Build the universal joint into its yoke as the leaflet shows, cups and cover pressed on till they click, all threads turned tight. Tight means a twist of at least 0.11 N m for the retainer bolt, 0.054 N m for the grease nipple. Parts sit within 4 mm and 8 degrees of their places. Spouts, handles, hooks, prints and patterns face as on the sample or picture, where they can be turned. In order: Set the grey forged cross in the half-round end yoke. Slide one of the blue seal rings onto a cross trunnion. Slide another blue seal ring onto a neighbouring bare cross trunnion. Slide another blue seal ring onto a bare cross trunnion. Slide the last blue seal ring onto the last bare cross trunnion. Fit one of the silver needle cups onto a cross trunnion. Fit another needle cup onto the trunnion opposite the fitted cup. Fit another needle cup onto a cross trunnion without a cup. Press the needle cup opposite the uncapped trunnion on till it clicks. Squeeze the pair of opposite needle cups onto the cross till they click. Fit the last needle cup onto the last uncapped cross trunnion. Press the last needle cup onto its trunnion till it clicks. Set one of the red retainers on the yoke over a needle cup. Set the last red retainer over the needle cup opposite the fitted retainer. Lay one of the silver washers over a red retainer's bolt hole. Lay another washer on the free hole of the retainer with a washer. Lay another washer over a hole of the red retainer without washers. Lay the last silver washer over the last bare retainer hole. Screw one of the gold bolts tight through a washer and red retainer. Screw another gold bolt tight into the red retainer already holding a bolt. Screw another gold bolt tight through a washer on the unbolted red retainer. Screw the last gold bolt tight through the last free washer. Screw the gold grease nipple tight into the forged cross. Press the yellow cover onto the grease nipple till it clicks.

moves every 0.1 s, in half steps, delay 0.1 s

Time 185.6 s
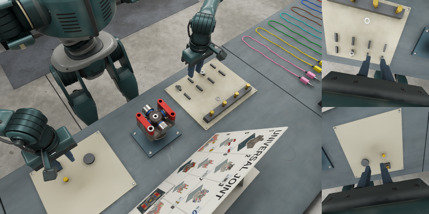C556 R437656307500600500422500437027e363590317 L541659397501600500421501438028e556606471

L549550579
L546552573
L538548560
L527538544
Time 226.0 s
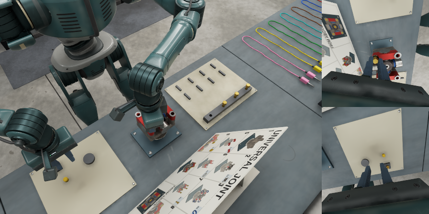C556 R437656307500600500422500437027e363589317 L498645329500600500492500600014e526595398

L496500500502622502500
L496500500502624502500
L496500500502624502500
L496500500502622500500
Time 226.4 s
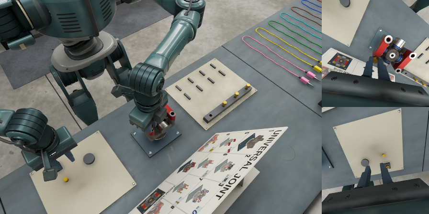C556 R437656307500600500422500437027e363589317 L498645328500600500563500577014e526595398

L496500500502622500500
L498500502502616500500
L498500502502574500500
L498500502502530500500
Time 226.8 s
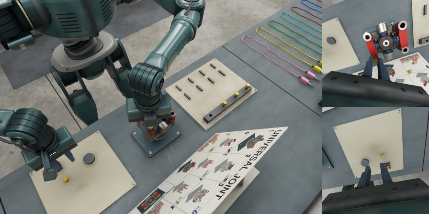C556 R437656307500600500422500437027e363589317 L498645328500600500600500503014e526595398

hold
hold
L498500500502500500510
L498500500502492500508
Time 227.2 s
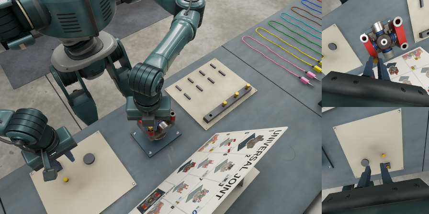C556 R437656307500600500422500437027e363589317 L498645328500600500600500500016e526595398

L500500500500450500500
L502500500498406500500
L500500500498382500500
L500500500498378500500
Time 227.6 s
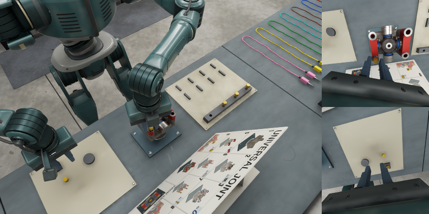C556 R437656307500600500422500437027e363589317 L498645328500600500585500552022e525595398

L500500500498378500500
Re500498500 L500500500498378500500e500508500
L500500500498378500500
L500502500498378500500
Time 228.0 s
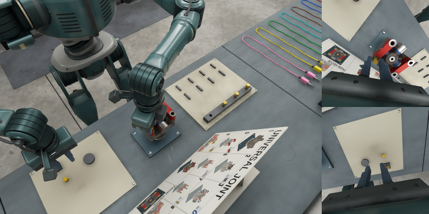C556 R437656307500600500422500437027e363589317 L497645328500600500515500599022e526596398

L500500500498378500500
L500500500498376500500
L500500500498376500500
L500500500498378500500
